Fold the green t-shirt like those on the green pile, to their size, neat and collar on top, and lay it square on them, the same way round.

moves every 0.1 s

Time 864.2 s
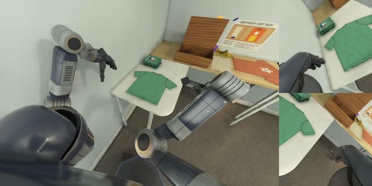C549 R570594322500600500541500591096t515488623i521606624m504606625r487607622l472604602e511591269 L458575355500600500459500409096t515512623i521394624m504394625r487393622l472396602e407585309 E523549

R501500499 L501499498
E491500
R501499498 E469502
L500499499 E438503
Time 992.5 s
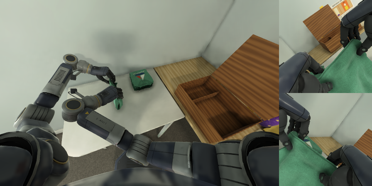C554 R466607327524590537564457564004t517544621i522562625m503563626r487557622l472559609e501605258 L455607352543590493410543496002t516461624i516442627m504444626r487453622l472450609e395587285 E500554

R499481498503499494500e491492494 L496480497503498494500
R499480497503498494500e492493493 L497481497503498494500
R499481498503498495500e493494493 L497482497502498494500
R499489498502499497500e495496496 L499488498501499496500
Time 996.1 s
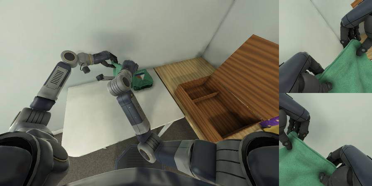C554 R486591361506584554513445583003t519544621i522562625m503562626r487557622l472558609e513614261 L462591375547583529432555451002t515461624i516442627m504444626r487453622l472450609e393587282 E500554

R518500529502486499500 L511499516502486499500
R518499529502486500500 L511499516501485500500
R517499530501486500500 L511499516502485500500e498489506
R517500530501486500500 L512499516502486499500
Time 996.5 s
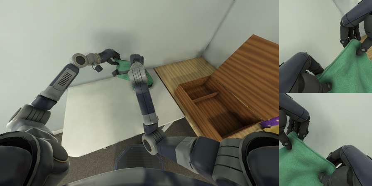C554 R493591374495583556494444582003t520544621i522562625m503561625r487557622l472558609e518615267 L467591384540582541445557439002t515461624i516442627m504444626r487453622l472450609e392585284 E500554

R516500530502486500500 L512499515502486499500
R516500530502486500500 L512500515501486500500
R515500529501486500500 L513499515501487500500
R515500529501487500500 L513499515502487500500
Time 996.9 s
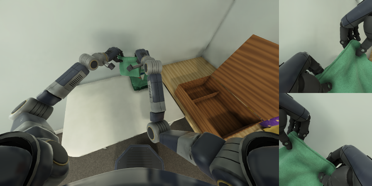C554 R499591388484582555477442578002t520544621i522562625m503561625r487557622l472558609e523612277 L472591391531581549458558430002t515461624i516442626m504444626r487453622l472450609e395581289 E500554

R514500528501487501500 L513500515502486500500
R512501527501487501500 L512500514502486500500
R512501526501488500500 L511500514501487500500
R511500525501488500500 L510500513501488500500
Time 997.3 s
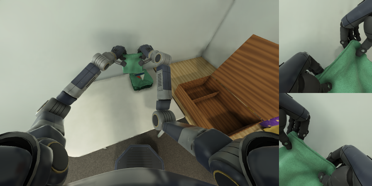C555 R504592400473581553463441572002t521544621i522562625m503561625r487557622l472558609e529607288 L477592398521580556473560424002t514461624i516442627m504444626r487453622l472450609e406590294 E500554

R510500523501489501500 L511500512502489500500e524508512
R510501522501490501500 L510501511502489501500e523505512
R509501520501490500500 L510500510501490501500e523504511
R508500517501491500500 L509500510501491500500
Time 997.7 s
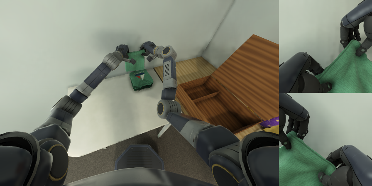C555 R508592410465580549452440564002t521544621i522562625m503560625r487557622l472558609e536599298 L481592403512580559484561422002t514461624i516442627m504444626r487453622l472450609e416593299 E500554

R506500515501493501500 L508501509501492500500
R505501513501494501500 L508501506501493501500
R505500511501494500500 L506500505501495501500
R505500508501495500500t498520490 L505500504501496500500
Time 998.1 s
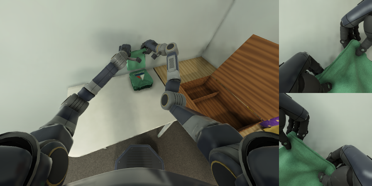C555 R510593416460579546447439558002t521544621i522562625m503560625r487557622l472558609e540591305 L483593407506579561491561422002t514461624i516442627m504444626r487453622l472450609e424593302 E500554

R502500504 L503499502501497500500
hold
hold
hold
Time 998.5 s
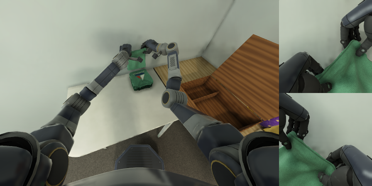C555 R510593417459579546446439558002t521544621i522562625m503560625r487557622l472558609e541589306 L484593407505579562493562422002t514461624i516442627m504444626r487453622l472450609e425593302 E500554

R500499498
hold
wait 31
R502500500 L501502500
R502502501 L502506501
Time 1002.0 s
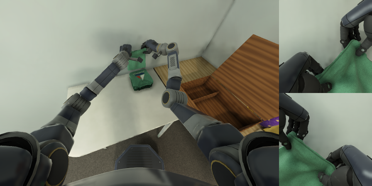C555 R511593417459579546446439558002t521544621i522562625m503560625r487557622l472558609e541589306 L484593408505579562493562422002t514461624i516442627m504444626r487453622l472450609e426593302 E500554

R502505501 L502508501
R501507500 L500509500
R500507499 L499508499
R500507498 L499508498
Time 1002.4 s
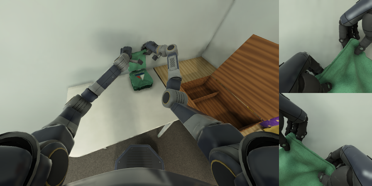C555 R511597417459579546446439558002t521544621i522562625m503560625r487557622l472558609e541589306 L485598408505579562493562422002t514461624i516442627m504444626r487453622l472450609e426595301 E500554

R501507496 L501508497
R502507493 L502507494
R503506490 L503506491
R504506487 L503506488
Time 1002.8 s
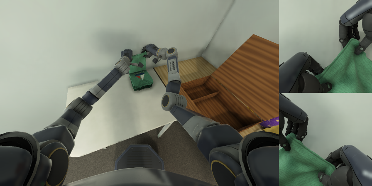C555 R512600414459579546446439558002t521544621i522562625m503560625r487557622l472558609e541593304 L485602406505579562493562422002t514461624i516442627m504444626r487453622l472450609e427598299 E500554

R505505485 L505505486
R506506483 L506506484
R507507482501500500500 L506507482
R507508481 L506508481501500501500e499510491
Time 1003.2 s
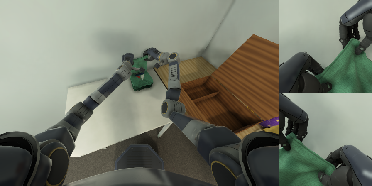C555 R514603408459579547446438557002t521544621i522562625m503560625r487557622l472558609e541600299 L488604400505579562493562422002t514461624i516442627m504444626r487453622l472450609e427603296 E500554

R507509480501500501500 L506509481e499510490
R507510480 L506510481501500500500e501511489
R506512480501499500500 L506512481501500500500
R506513480502499500500 L506512481501500500500
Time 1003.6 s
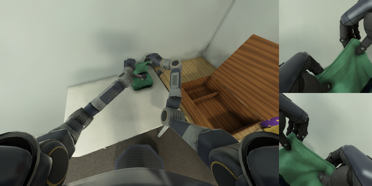C555 R517608400459578548447437556002t521544621i522562625m503560625r487557622l472558609e541608291 L490609392504577563492563423002t514461624i516442627m504444626r487453622l472450609e427608290 E500554

R507514481 L506513482501500500500
R507515482t498520490 L506515483
R506515484 L506515484501499501500
R505515486501500501500 L505513486502499501500
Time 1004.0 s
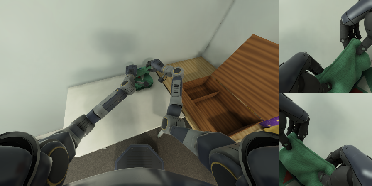C554 R520615392458577549447436555002t521545621i522563625m503560625r487557622l472558609e542615284 L493616384503576565492565424002t514461624i516442627m504444626r487453622l472450609e428614284 E500554

R503509491 L503508491
hold
hold
hold
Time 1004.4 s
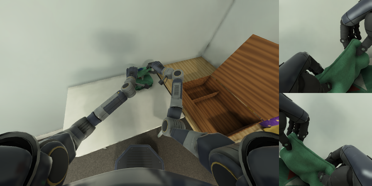C555 R520617390458576549447435555002t521545621i522563625m503560625r487556622l472558609e542616281 L493618382503576565492565425002t514461624i516442627m504444626r487453622l472450609e429615281 E500554

hold
hold
L499499499
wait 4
R502506494 L501505494
R503512490501500500500 L502512490
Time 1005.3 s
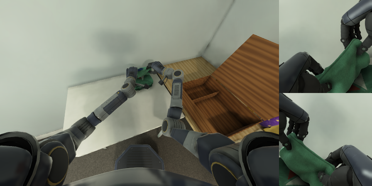C555 R520618390458576549447435555002t521545621i522563625m503560625r487556622l472558609e542617280 L493619382503576565492565424002t514461624i516442627m504444626r487453622l472450609e429616280 E500554

R504514489 L503513489501500500500e500505490
R504513490502500501500 L503512490502500501500
R503512491 L503512492
R502511493 L502511493
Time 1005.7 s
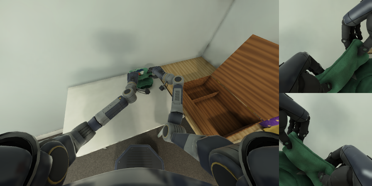C554 R522625386457575551448434554002t521545621i522563625m503560625r487556622l472558609e543620275 L495625378503575566491566426002t514461624i516442627m504444626r487453622l472450609e430619276 E500554

R501509494 L501509494
R501508495 L500507495
L500504497
L500501499
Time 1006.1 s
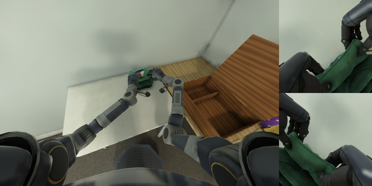C554 R522628384457575551448433553002t521545621i522563625m503560625r487556622l472558609e543621273 L495628376503575566491566426002t514461624i516442627m504444626r487453622l472450609e430620273 E500554

hold
hold
hold
R501498499498500499500i498483494 L500498498499500499500
R501496498496500498500t497513494i499487496m501495498r500501500l500502500 L499496498497500498500t504477490i504518493m500508496r500497500l500498500
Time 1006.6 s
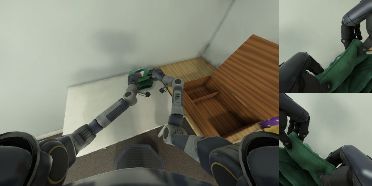C554 R522628384458576550447435554002t521545621i521563625m503560625r487556622l472558609e543621273 L495628376503575566491566425002t514461624i516442627m504444626r487453622l472450609e430620273 E500554

R501496498495500498500t495498500i499494498m501499499r500505500l500505500 L499496498495500498500t502495497i505503498m500499499r500492500l499490501
R502496498495500498500t494486503i500501500m500504500r500508500l500508500 L499497497494500498500t501503500i503501498m500498499r501493499l500492500
R502497498494500498500t494483503i500503500m500506500r500508500l500508500 L500498496494500498500t499512500i500492498m501490499r500485500l500486500
R502497497494500498500t495485502l500505500 L500498497494500498500t499506501i500497499m501496500r500492500l501495499
